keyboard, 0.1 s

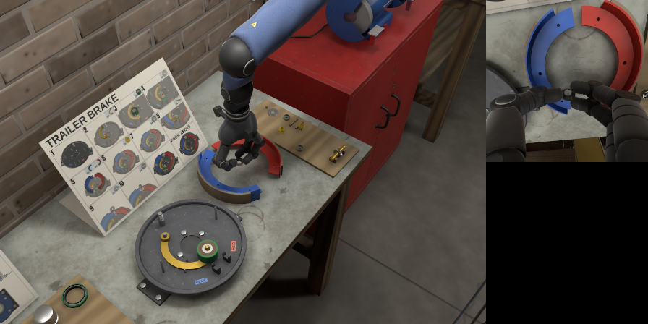R -26 1053 943, -1 100 0, 76 0 65, 11, tips 0 -18 158, 15 14 160, -15 17 160. Base. Camera 1140, -1 74 67, 100 1 0

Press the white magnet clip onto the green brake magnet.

> a8 r4 s27 q3 x11 middle 0 1 0
